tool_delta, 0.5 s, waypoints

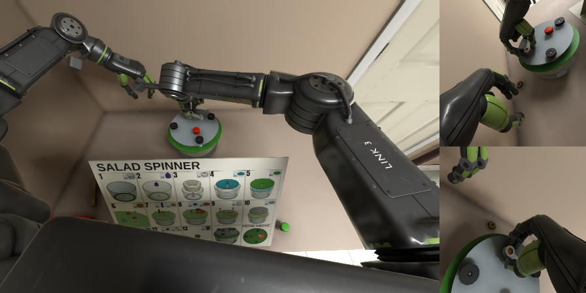R -106 418 430, 1 100 -1, 8 0 100, 21, tips 15 27 124, 24 63 125, 6 63 125, -10 43 56, -22 42 51. L -275 375 473, 0 100 0, -98 0 -22, 34, tips 15 -22 124, 24 -71 125, 6 -71 125, -10 -40 66, -22 -39 60. Base. Head 9 56. Camera 562, 0 83 56, 100 0 0

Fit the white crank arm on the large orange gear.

R500500494500500500506t501499500i500505500m500505500r500498507l501497507 L500495494500500496500t500500500i500499500m500500500r500500500l500500500 B500500500
